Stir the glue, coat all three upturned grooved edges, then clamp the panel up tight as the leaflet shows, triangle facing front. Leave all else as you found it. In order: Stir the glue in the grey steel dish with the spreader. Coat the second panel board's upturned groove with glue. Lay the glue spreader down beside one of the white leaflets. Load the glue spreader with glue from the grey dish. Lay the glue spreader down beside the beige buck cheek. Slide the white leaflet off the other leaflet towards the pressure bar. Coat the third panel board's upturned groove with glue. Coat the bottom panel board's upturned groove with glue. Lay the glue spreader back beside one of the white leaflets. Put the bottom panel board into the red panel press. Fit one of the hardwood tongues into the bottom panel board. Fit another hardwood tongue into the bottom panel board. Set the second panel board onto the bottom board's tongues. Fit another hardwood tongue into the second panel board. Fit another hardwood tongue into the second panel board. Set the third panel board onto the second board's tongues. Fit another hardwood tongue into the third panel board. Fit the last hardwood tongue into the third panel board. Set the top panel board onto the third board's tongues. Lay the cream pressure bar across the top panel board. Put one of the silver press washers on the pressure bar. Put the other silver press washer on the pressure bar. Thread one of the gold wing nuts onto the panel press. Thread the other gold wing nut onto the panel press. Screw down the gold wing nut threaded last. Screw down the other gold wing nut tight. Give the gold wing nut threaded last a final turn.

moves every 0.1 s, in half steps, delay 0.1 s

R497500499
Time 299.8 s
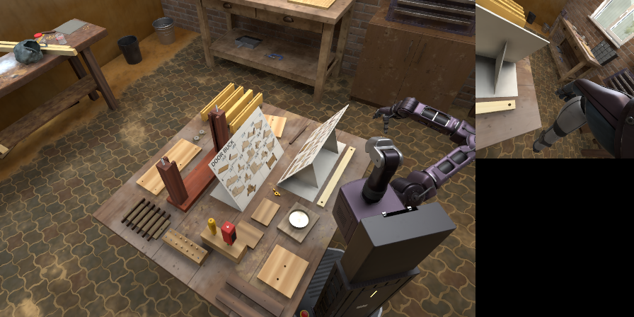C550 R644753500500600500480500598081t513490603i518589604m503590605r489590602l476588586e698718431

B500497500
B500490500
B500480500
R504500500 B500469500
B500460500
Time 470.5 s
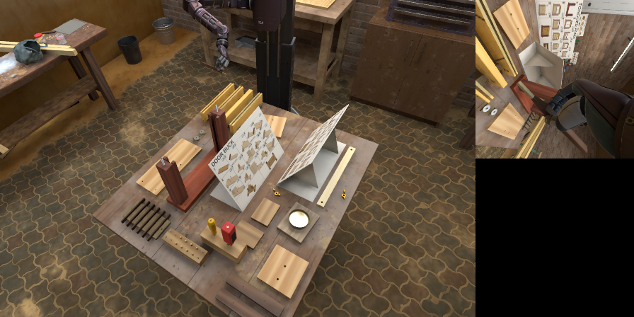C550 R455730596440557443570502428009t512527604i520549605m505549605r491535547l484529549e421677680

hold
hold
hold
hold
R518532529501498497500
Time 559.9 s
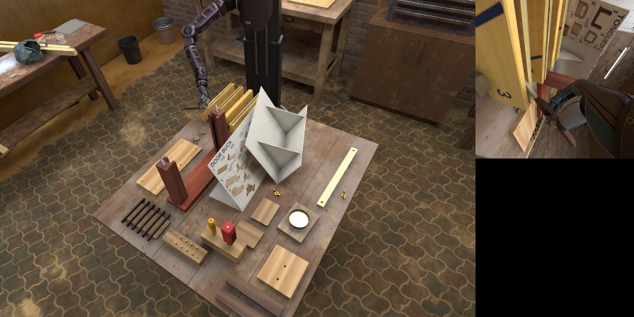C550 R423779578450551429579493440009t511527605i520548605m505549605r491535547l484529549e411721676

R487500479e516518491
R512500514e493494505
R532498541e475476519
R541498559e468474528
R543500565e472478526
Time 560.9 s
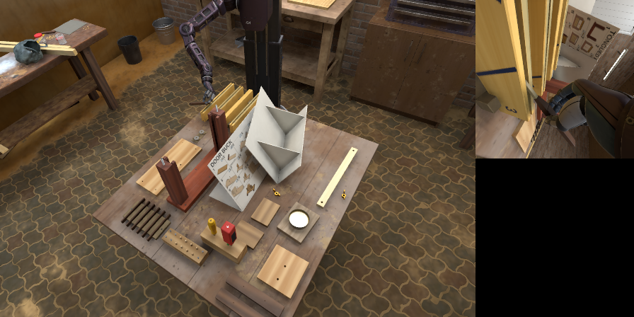C550 R432779591450551430579494439009t511527605i520548605m505549605r491535547l484529549e406719682

R544500560e489500522
R543500558e490500519
R543500558e492504518
R544500560e495508519
R542500561e497510519
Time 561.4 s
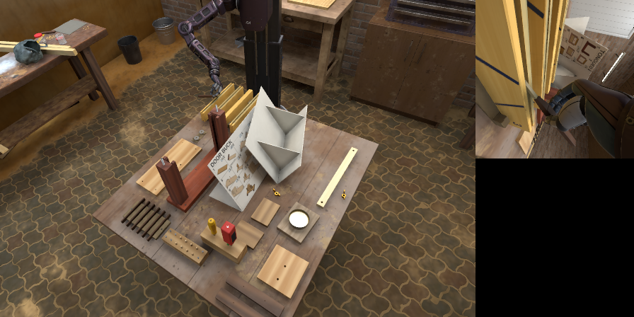C550 R443779607450551429579494439009t511527605i520548605m505549605r491535547l484529549e404720688

R542500561
R544500560
R544498560
R544500560
R544500560e504520511
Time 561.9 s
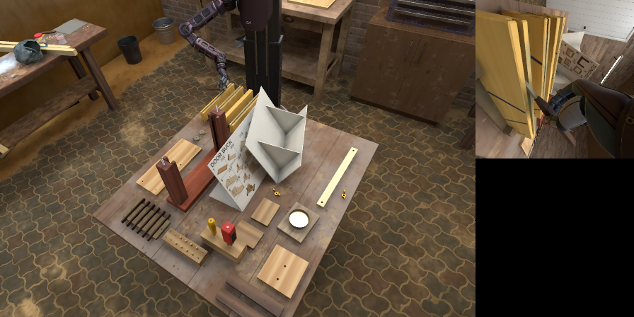C550 R453779622450551430579494439009t511527605i520548605m505549605r491535547l484529549e404724693

R539500555e507520508
R528500536
hold
hold
hold
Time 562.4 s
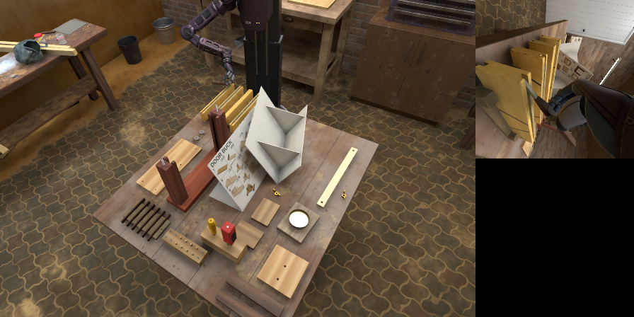C550 R459779632450551429579494439009t511527605i520548605m505549605r491535547l484529549e405727694

R479500463
R454498428
R437498407e490464480
R435498403e493466477
R437498402e500472472
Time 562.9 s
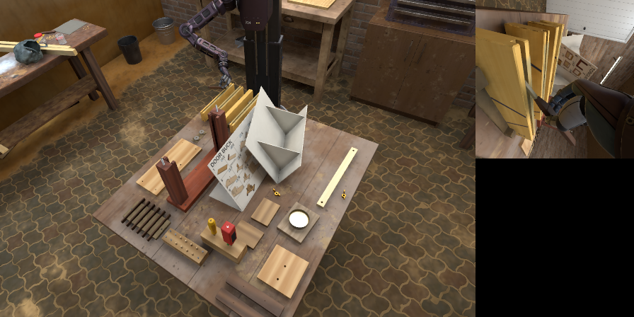C550 R450779618450550429579494439009t511527605i520548605m505549605r491535547l484529549e403721690

R439498406e504480473
R439498408e508486471
R438498411e511492470
R443498413e515498468
R446498418e519504467
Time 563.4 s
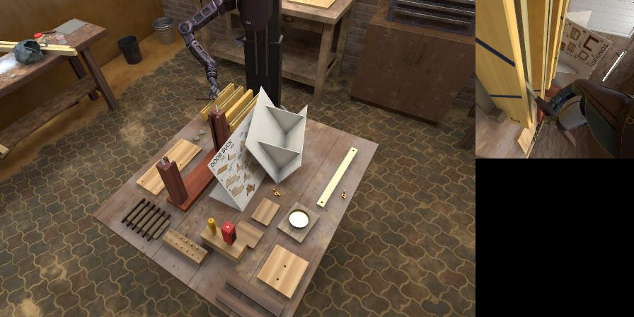C550 R434779594450551430579494439009t511527605i520548605m505549605r491535547l484529549e406718682

R451498427e522510470
R455498430e526518472
R459498435e529522471
R464500441e531528475
R473498459e526526483
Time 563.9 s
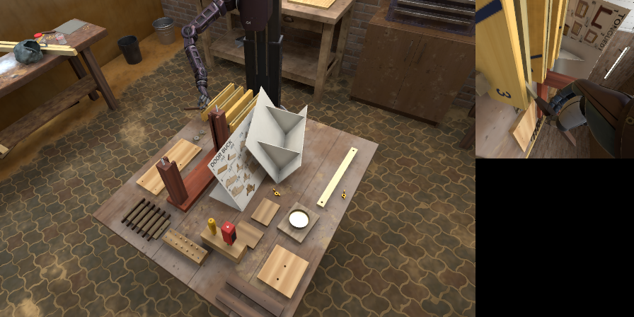C550 R423779577450551429579494440009t511527605i520548605m505549605r491535547l484529549e411721676

R488500481e514516492
R512498514e491492506
R532498543e474474517
R542498561e468470523
R542500563e473480528
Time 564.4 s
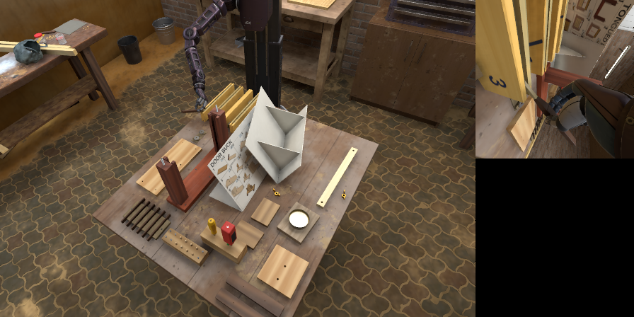C550 R423779577450550429579494440009t511527605i520548605m505549605r491535547l484529549e410720676

R542500561e477488529
R544500560e480490525
R544498560e483494526
R544498560e484496526
R542500561e487496522
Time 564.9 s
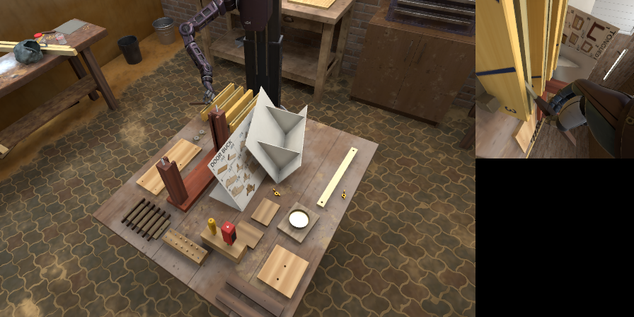C550 R433779592450551430579494439009t511527605i520548605m505549605r491535547l484529549e406718683

R542500561
R544500560
R544500560
R544500560
R543500558
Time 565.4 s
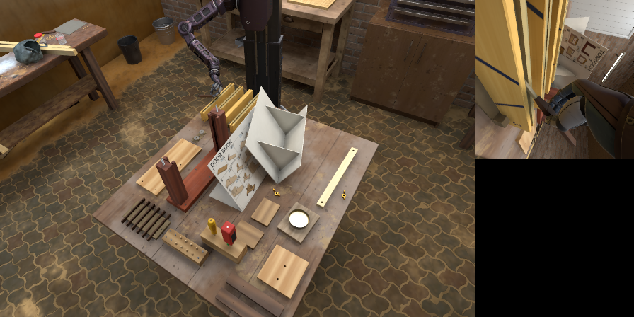C550 R442779606450551430579494439009t511527605i520548605m505549605r491535547l484529549e404719687

R544500560
R544500560e499512513
R544498560e500512511
R543500558e504516509
R543500558
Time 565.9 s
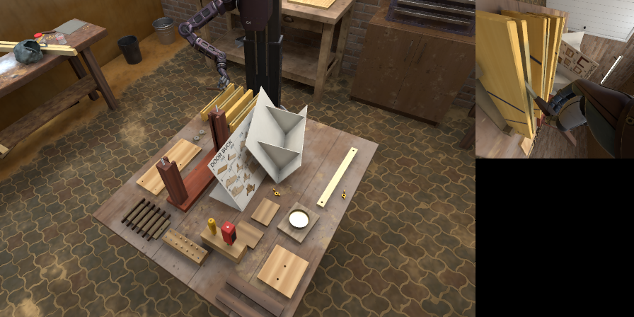C550 R452779621450551429579494440009t511527605i520548605m505549605r491535547l484529549e403722691

R540500557
R528500536
R512500514
hold
hold
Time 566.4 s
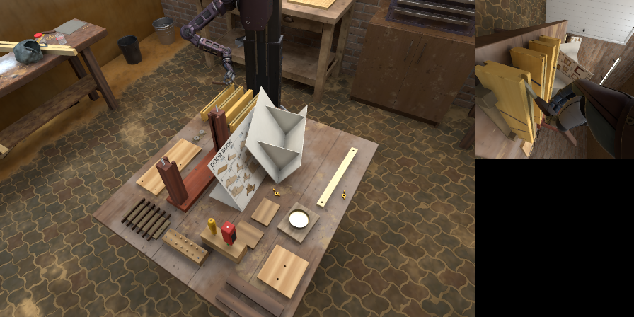C550 R459779632450551429579494439009t511527605i520548605m505549605r491535547l484529549e405727693

R502476499
R500452500
R488442503497504493500
R472452505494510485500e475466529
R458474515493516477500
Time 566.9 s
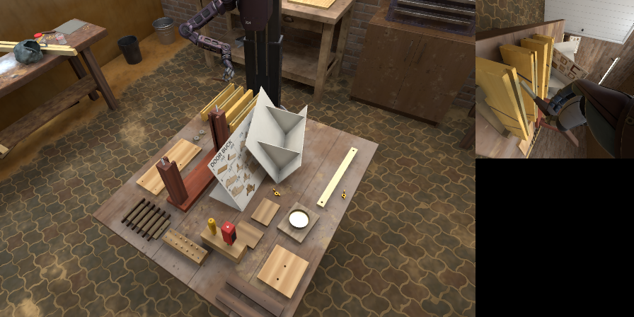C550 R457771632451552430578490438009t511527605i520548605m505549605r491535547l484529549e401721696

R453492523491520471500
R458508534492524469500
R467518541494526468500
R476524546495528467500
R481526549498528468500
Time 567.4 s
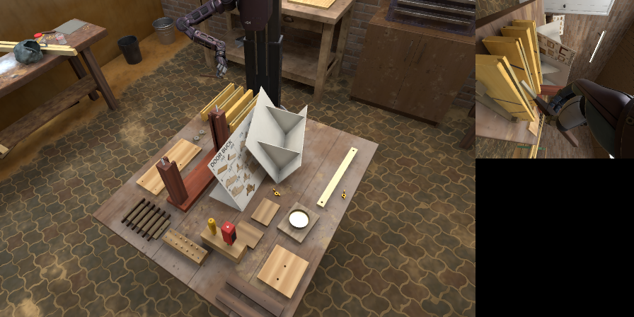C550 R447771640452560436559469426009t511527605i520548605m505549605r491535547l484529549e398721709

R487530553498528468500
R492532555498528468500e508524546
R496532555496528469500e511530554
R499530556496528469500e513528555
R503530557496526469500e516526550
